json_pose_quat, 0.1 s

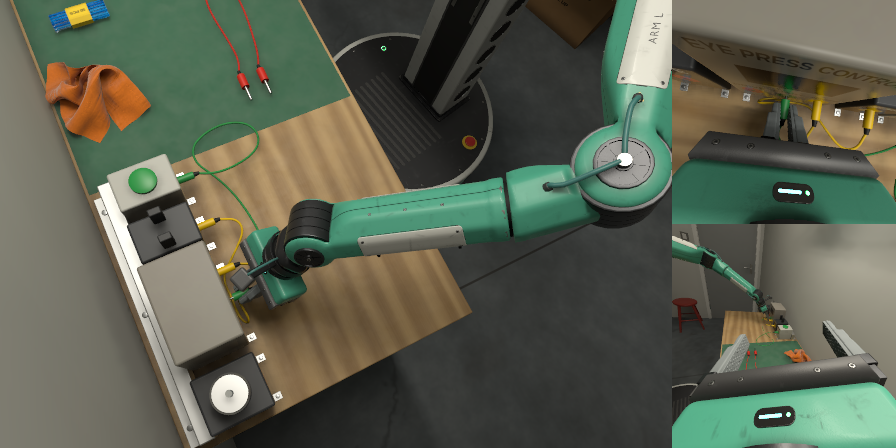R 409 -430 1218, 55 83 -8, 79 -48 38, 110. L 775 266 853, 51 -12 -85, -22 -98 0, 12. Base. Camera 831 419 1706, -27 -17 -95, -77 63 11
{"right": {"position": [0.409, -0.430, 1.218], "rotation": [0.198, -0.566, -0.468, -0.649], "gripper": 0.110}, "left": {"position": [0.775, 0.266, 0.853], "rotation": [0.031, 0.957, -0.105, 0.270], "gripper": 0.012}, "base": [0.000, 0.000, 0.000]}

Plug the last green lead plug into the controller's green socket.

{"right": {"position": [0.410, -0.430, 1.218]}, "left": {"position": [0.788, 0.263, 0.854], "rotation": [0.030, 0.956, -0.103, 0.273], "gripper": 0.000}, "base": [0.000, 0.000, 0.001]}
